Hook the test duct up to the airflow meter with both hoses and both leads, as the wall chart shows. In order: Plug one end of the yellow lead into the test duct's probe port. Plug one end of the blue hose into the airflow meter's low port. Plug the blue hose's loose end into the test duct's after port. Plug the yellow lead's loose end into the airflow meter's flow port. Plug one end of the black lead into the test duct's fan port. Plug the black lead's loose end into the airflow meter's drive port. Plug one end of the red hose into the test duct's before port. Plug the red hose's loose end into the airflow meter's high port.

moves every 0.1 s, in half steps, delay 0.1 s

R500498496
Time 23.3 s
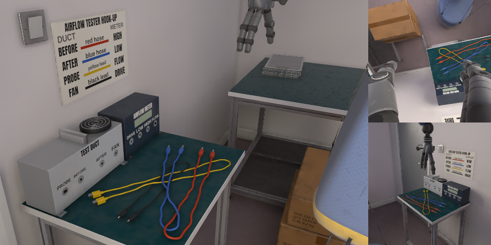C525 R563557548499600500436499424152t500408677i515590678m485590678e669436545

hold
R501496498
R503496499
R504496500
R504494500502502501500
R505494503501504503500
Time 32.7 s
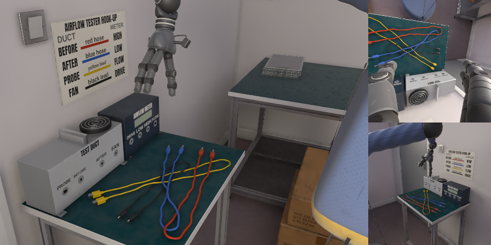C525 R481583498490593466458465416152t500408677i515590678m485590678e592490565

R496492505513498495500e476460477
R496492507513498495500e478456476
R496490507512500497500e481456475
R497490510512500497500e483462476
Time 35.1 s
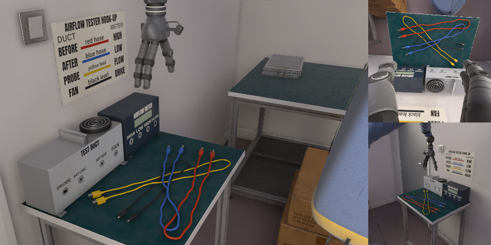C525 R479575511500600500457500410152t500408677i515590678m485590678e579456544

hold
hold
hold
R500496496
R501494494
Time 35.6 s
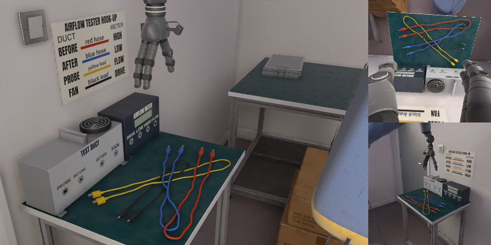C525 R479576511500600500457500410152t500408677i515590678m485590678e579456544

R501494494
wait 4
R500498496
hold
hold
hold
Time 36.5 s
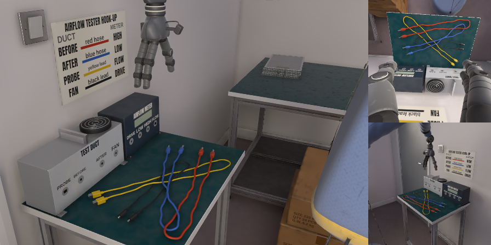C525 R479575511500600500457500410152t500408677i515590678m485590678e579456544

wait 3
R495502491t500502500i500498500m500498500
R491510482499498502500t500511500i500489500m500489500
R482522469499492502500t500512500i500488500m500488500
R472532457500488500500t500511499i500489499m500489499
R462544441500486500500t500508499i500490499m500490499e442526478
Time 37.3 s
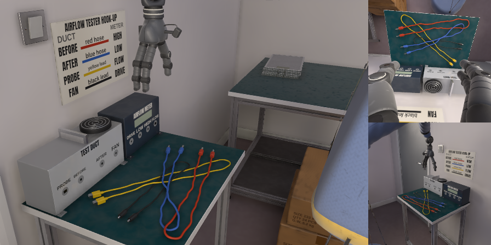C525 R477578507499600500460499408141t500417677i515581679m485581679e576458543

R456554432501484503500t500506500i500489500m500489500e435532473
R454560426501484503500t500506500i500488500m500488500e433536469
R452562425499482502500t500506500i500488500m500488500e431542468
R451560427498482504500t500507500i500488500m500488500e432544467
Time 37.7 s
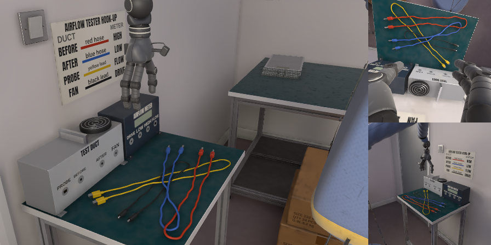C525 R467590494499600500471500404119t500426677i515568678m485568678e561464537

R452564430500482504500t500508500i500488500m500488500e433548465
R452570434500482504500t500508500i500488500m500488500e433552463
R449576440498482504500t500509500i500488498m500488498e436556462
R451582449498482504500t500509500i500488492m500488492
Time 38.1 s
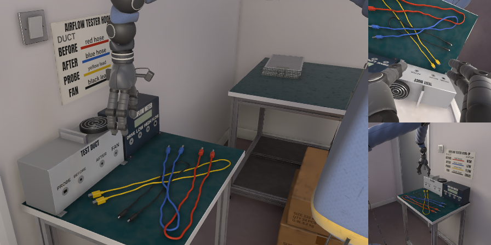C525 R456605479498600499484499401095t500435677i515553678m485553678e546473528

R452586457500480504500t500510500i500488487m500488487
R456590467500480504500t500510500i500488485m500488485
R458594477498482504500t500510498i500489489m500489489e453570468
R460594487498482504500t500512490i500490494m500490494e459570471
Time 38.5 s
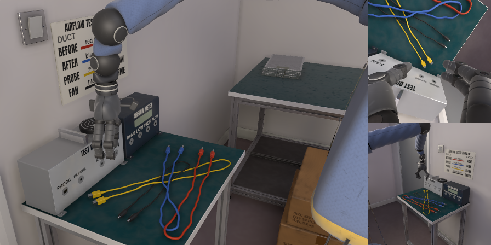C525 R446624470497600498499498400068t500447677i515537666m485537666e533487519

R465592494500484504500t500512485i500497498m500497498e465570476
R470580501500490504500t500512485i500497500m500497500e473564482
R478562505499494502500t500510490
R487542505t500508496i500498500m500498500
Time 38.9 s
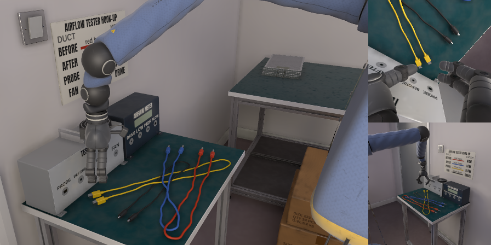C525 R437644468496600497510497401044t500462663i515529660m485529660e525500513

R492524503501500503500t500500503
R497510501t500500503i500495498m500495498
Rt500499499i500499500m500499500
Rt500504497i500501500m500501500
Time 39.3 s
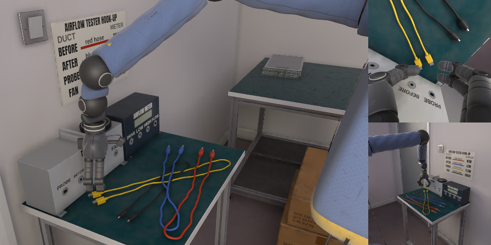C525 R435651469495600497511497401037t500467661i515527660m485527660e524506512

Ri500502501m500502501
hold
hold
hold
R502498501
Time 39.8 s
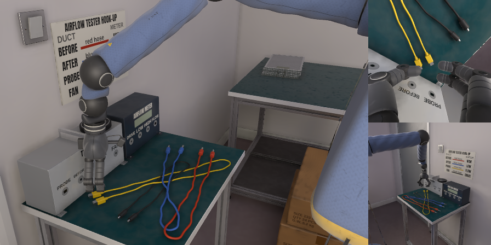C525 R435651469495600497511497401034t500471658i515527660m485527660e524506512

hold
R501498498
hold
hold
R505512498
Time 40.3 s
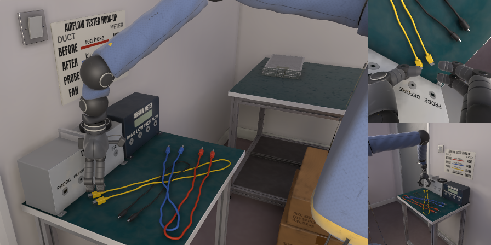C525 R435651470495600497511497401034t500471658i515527660m485527660e524506513

R512528499
R519546498
R523556498
R516554499e499554506
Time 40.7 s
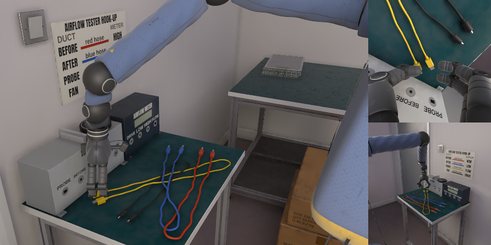C525 R437657470495600497511497401034t500471658i515527660m485527660e524510514

R506544496e502560510
R501532498e500546504
R504524497e496530500
R499508497
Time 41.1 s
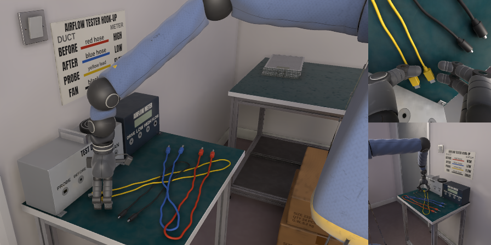C525 R440668470495600497511497401034t500471658i515527660m485527660e524520515

R500504496
hold
Rt500501501i500501501
Rt500504501i500497501m500496500
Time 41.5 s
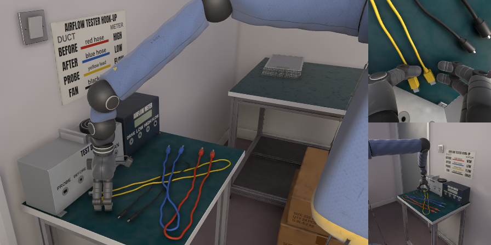C525 R439668470495600497511498401034t500471658i515527659m485527660e524521515

R501500498t500505501i500496501m500495500
R501498498m500495500
Rt500504500i500495500m500495500
R501498498i500495500m500495500
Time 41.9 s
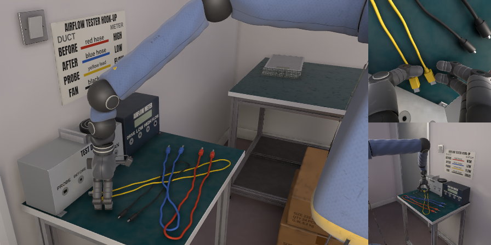C525 R439668470495600497511498401026t500474659i515523660m485523660e524521515

Rt500503500i500495500m500495500
Rt500504500i500495500m500495500
Rt500504500i500495500m500495500
Rt500505500i500495500m500495500
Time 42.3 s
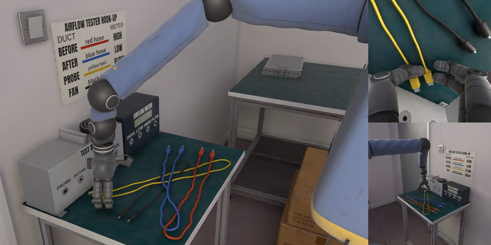C525 R439668470495600497511498401017t500477659i515518660m485517660e524521516

Rt500499500i500495500m500499500
Rt500499499i500495500m500501499
Ri500495500
Ri500495500
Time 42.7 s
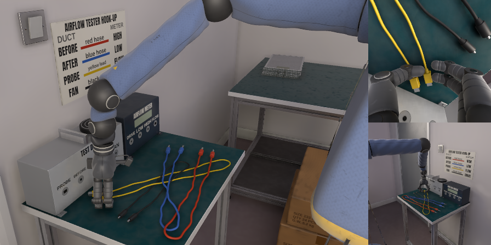C525 R439668470495600497511497401014t500478659i515512660m485516660e524521516

Ri500495500
Ri500495500
Ri500495500
Rt500505499i500498499m500498500
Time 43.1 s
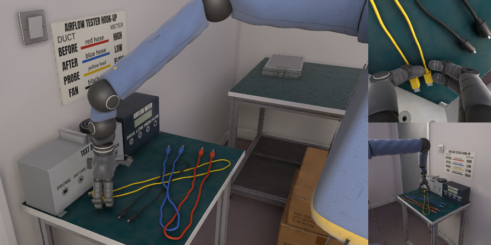C525 R439668470495600497511497401011t500477658i515506660m485517660e524521516

Rt500510497i500496497m500494498
Rt500511496i500496496m500493497
Rt500507497i500497498m500494498
Rt500506498i500497499
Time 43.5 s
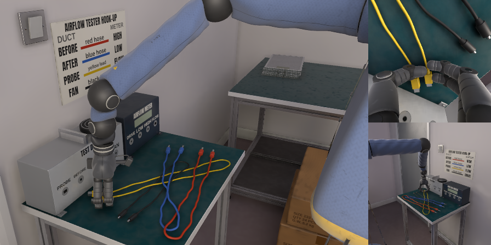C525 R439668470495600497511497401004t500482658i515504659m485515660e524521516

hold
Ri500496499m500494498
Rt500506497i500496498
Rm500493497
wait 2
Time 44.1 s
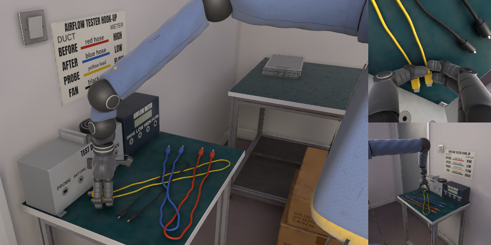C525 R439668470495600497511497401003t500483658i515503659m485515660e524521516

R498488495
R495474491500504500500
R492462485500514500500
R491458482500524500500
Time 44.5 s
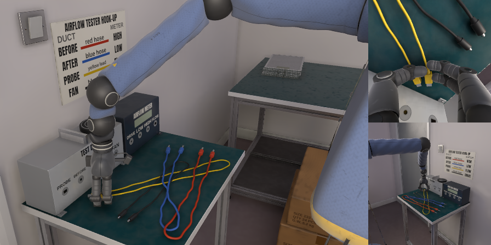C525 R439665469495600497508497400003t500483658i515503659m485515660e524519516

R489460481501530498500
R486464478501534498500t500507497i500495498m500493497
R485472472500536500500t500508496i500495497m500492497
R484478470500536500500t500509496i500495497
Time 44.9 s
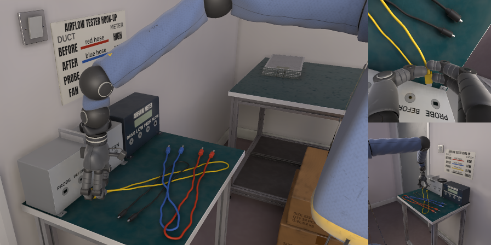C525 R436657465495600498485497401003t500483658i515502659m485515660e524518515

R481486466500534500500t500510495i500494496m500490496e484514474
R477494464500534500500t500511494i500492496m500489495e479514470
R476496466500532500500t500512493i500491495m500487494e481522466
R474498472500528500500t500514492i500490494m500486493
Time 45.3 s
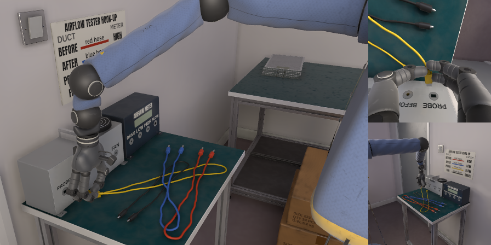C525 R431654458494600499460496409002t500484658i515502659m485515660e521520510

R476500481500520500500t500513493i500492495m500488494
R478494491502512501500t500509496i500495497m500491496
R489498495t500507497i500496498m500493497
R496498498500502500500
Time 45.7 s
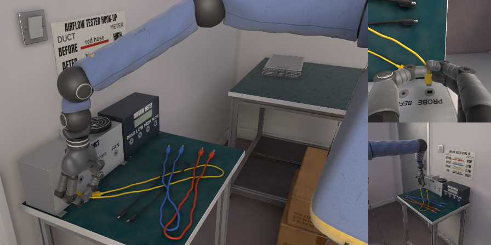C525 R426655455494600500448497415002t500484658i515501660m485515661e518523505

Rm500492497
hold
hold
R496496500
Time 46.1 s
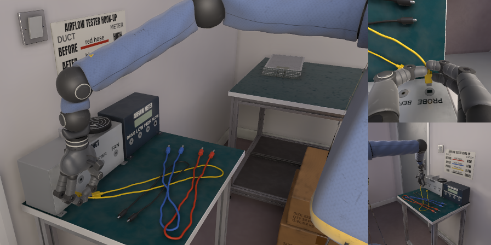C525 R426655455494600499447497415002t500484659i515502660m485515661e518524505

R488496503
R482496505500502500500
R481496506
R483498507
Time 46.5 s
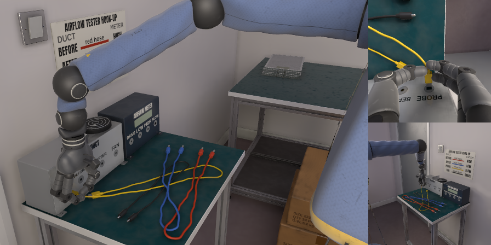C525 R423654456494600499447496416002t500484659i515502660m485515661e517524503

R486498506
R489498504
R492498503
R495498502t500509496i500495497m500491496
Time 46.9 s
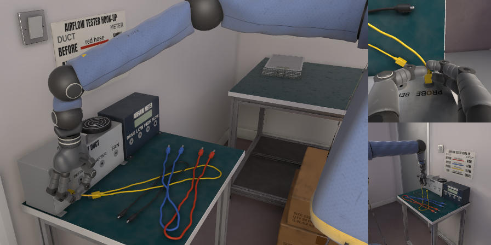C525 R420654458494600499446497416002t500484659i515502660m485515661e516525501

Rt500510495i500494496m500490495
Rt500511494i500493495m500489494
Rt500513493i500492495m500487494
R498496499t500515491i500490493m500486492
R495496502
R491498505500498500500
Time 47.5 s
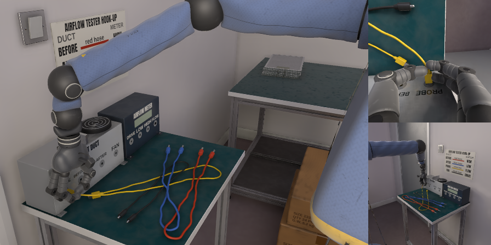C525 R420654458494600500447497416001t500484659i515501660m485515661e516525501

R488498507m500486493
R484496510502498501500
R487496509
R484494510
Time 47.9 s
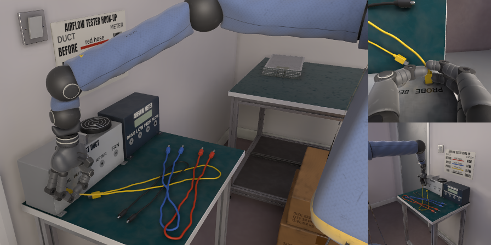C525 R419655459495600500448497415001t500484659i515501660m485514661e515525500

hold
hold
R493496505i500491494
R500496500t500509494i500499496m500492495
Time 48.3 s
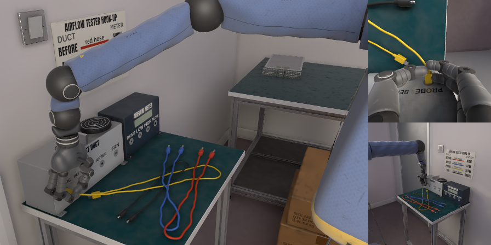C525 R419655459494600500448497415001t500484659i515501660m485514661e515526499

R501496498t500497500i500513500m500502498
R501496498t500490500i500522500m500510499
R501494498t500488502i500521501m500511500
R504492497t500489501
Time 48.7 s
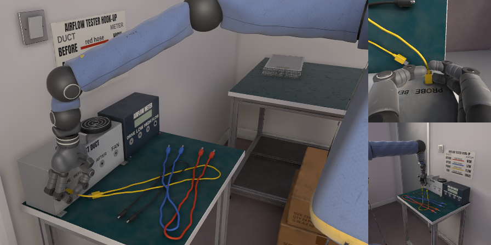C525 R419655459494600500448497415011t500481659i515511659m485517660e515525500

R506482496t500496500m500504500
R511472501t500500499
R532466511500506500500e516476530
R556468527500514500500e532476558
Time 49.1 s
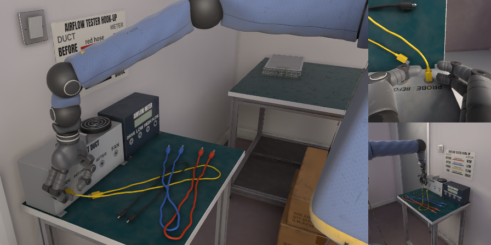C525 R420652459494600500448497415030t500472659i515525660m485526660e516523502

R565478554500522500500t500501500e544486575
R565490576498526499500e549498577
R560496587498526499500
R555498587499526497500
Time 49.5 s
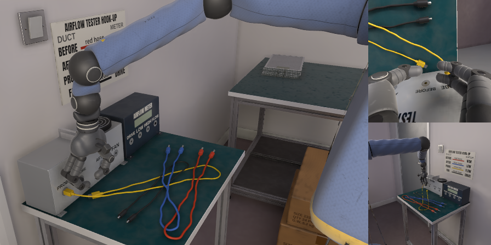C525 R432647470494600501436497423029t500473659i515525660m485526660e526518517

R554498586501526498500
R554498586501528498500e553504564
R555498587501528498500e555498560
R553498588501526498500e558500559
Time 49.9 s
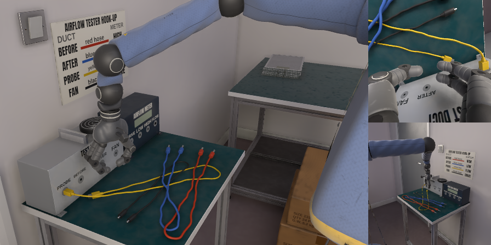C525 R444647490494600502422497438029t500474659i515525660m485526660e539519534

R553500588501526498500e556508554
R553496588500526500500e560506554
R554500586500526500500e559508549
R554496586503528499500e559506547
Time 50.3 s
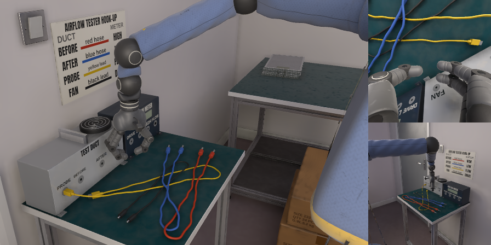C525 R454647507495600503412497453029t500474659i515525660m485526660e552519547

R554496586503528499500e556506541
R554498586501526498500e558502540
R554500586501526498500e558506537
R551496587500526500500e558506535
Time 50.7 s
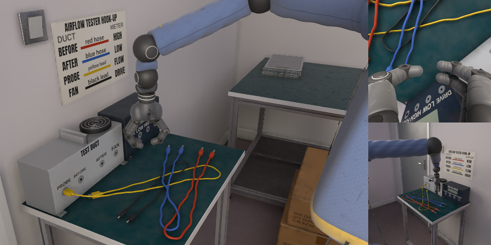C525 R468648530496600504403497475029t500474659i515525660m485526660e566519557

R550502580500524500500e554510531
R544508570501522498500e542514523
R528512547503514499500e528514516
R515514525502506501500e511512505
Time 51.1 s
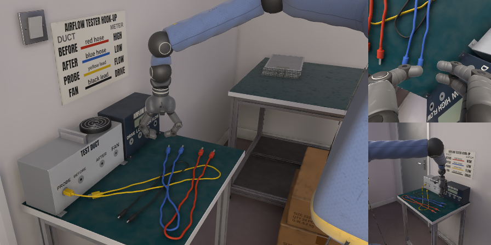C525 R478648546497600504400497491029t500474659i515525660m485526660e579520564

R505506507e502508501
hold
hold
hold
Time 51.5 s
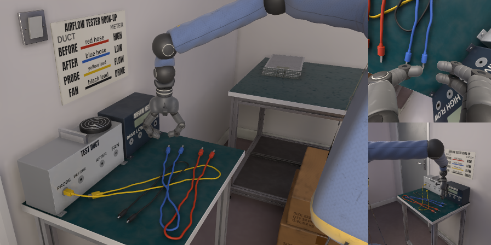C525 R480650552497600505400497496029t500474659i515525660m485526660e581520565

hold
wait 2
R500496496
hold
hold
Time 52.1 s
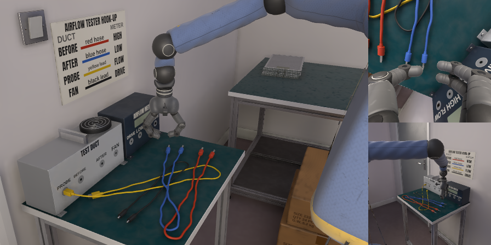C525 R481651551497600505400497496029t500474659i515525660m485526660e581521565

hold
R499508493t500491500i500509500m500508500
R496522485t500487506i500516509m500515509
R495536478501502498500t500486509
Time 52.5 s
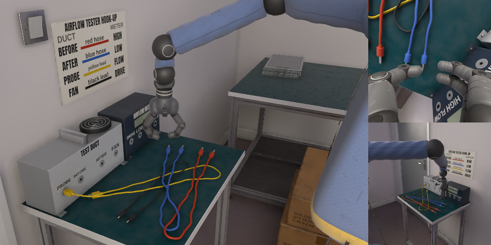C525 R480652551497600505400497496037t500470659i515529660m485529660e581521565

R496544476i500508507m500508507
R497540483m500503502
R500532491i500500501
R502524496t500497501
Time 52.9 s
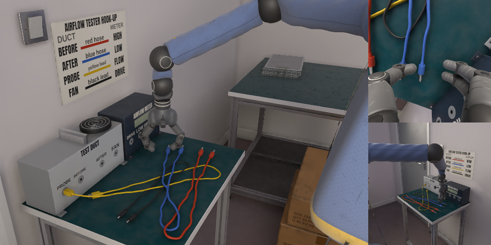C525 R480662547498600505400498497059t500458668i515540669m485540669e577527563

R498518499t500500499
R487510500499490502500e486508493
R476502499499480502500t500501499e477498489
R470500497500476500500t500501500
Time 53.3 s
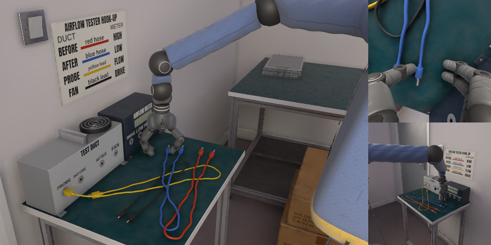C525 R478665547497600505400497491060t500458667i515540669m485540669e576530563

R473498496500476500500
R487496498502484501500
R504494500
R509494500
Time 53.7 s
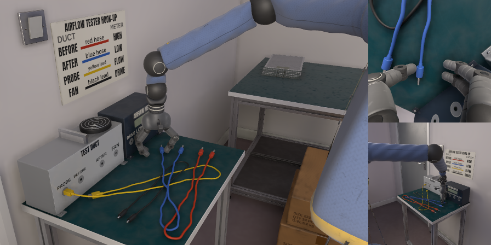C525 R474665547497600505403498478060t500458667i515540669m485541669e571529560

R504496500499500502500
hold
hold
R504496497t500502498i500496494m500496494
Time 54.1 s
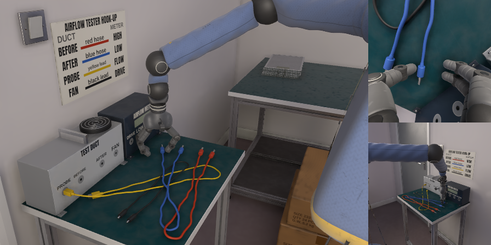C525 R474665548496600504403497478060t500458667i515540669m485541669e573529561

R510498498t500512491i500488491m500488491
R512502497m500488493
R512508497500502500500i500490496m500490496
R512508497m500494499
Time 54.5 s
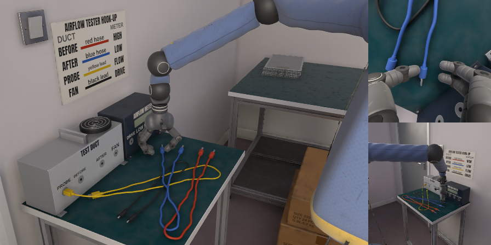C525 R476666547496600504403497478038t500469659i515530661m485530661e574529562

R512506497t500501500
R512502495t500502501
R509500495500502500500t500503501
R504502495t500503500
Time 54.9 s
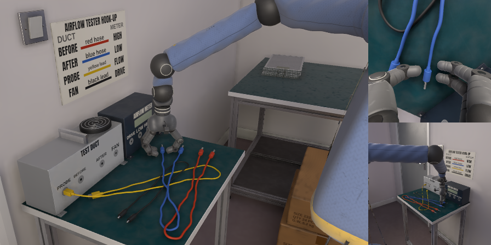C525 R479667547496600504402497479032t500471659i515526660m485525660e576530563

R502506496
hold
R501502498
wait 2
R501498498t500504500i500495500m500495500
R501494498
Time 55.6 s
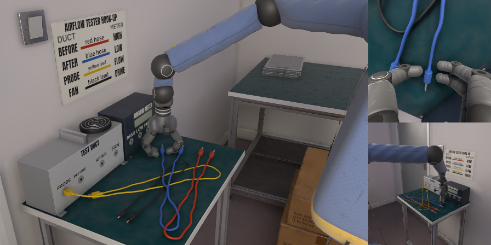C525 R479668547496600504402497479029t500473658i515525660m485525660e576531563

R500494500t500504500m500495500
Rt500503500i500495500m500495500
Rt500503500i500495500m500495500
Rt500503500m500495500
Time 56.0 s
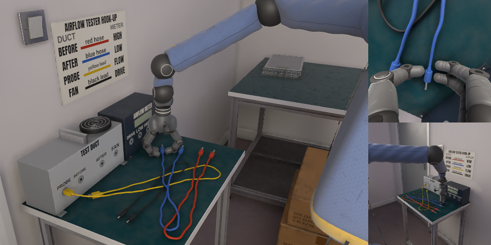C525 R479668547496600504402497479021t500477658i515521660m485520660e576530563

Rt500504500i500495500m500495500
Rt500504500i500495500m500495500
Rt500499500m500499500
Ri500495500
